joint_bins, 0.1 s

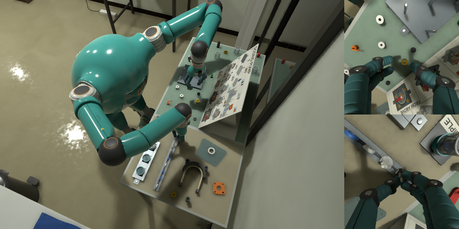R joints 132 53 -91 108 106 -79 -69, 458 -58 38, -6 -2 -100, -86 52 4, 0, tips 0 -7 145, 12 7 147, -12 5 146. L joints 132 88 -80 135 -68 88 132, 375 204 112, 0 0 -100, 55 84 0, 30, tips 0 24 145, 12 -23 147, -12 -23 147. Torso joints 320. Base. Camera 690 -416 965, -30 41 -86, 81 59 0

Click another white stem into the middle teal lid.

130 129 130 127 131 125 127 0 128 129 128 128 126 127 128 128 128 128 128 128 128 128 128 128 60 128 128 128 128 128 128 128 128 128 128 128 128 128
